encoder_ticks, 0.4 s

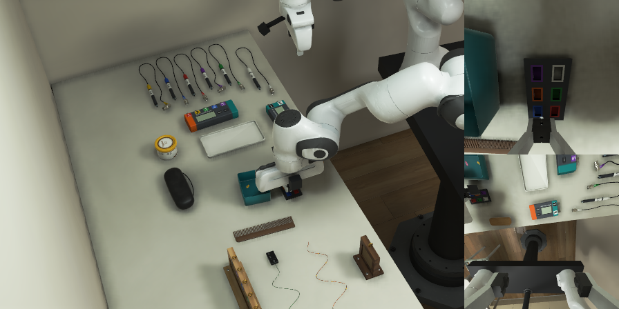R joints 19 2 5 100 0 78 23, 587 -135 321, 0 0 -100, 0 -100 0, 80. L joints 6 31 12 102 -8 47 -61, 691 168 36, 0 0 -100, -99 -13 0, 0. Camera 1005 1431 1570, -8 -68 -73, -98 21 -8
2260,2068,2100,3188,2047,2937,2312,80,2121,2405,2181,3207,1957,2588,1359,0

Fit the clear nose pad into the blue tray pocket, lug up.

2260,2067,2100,3188,2046,2937,2312,80,2124,2414,2179,3206,1951,2582,1361,3
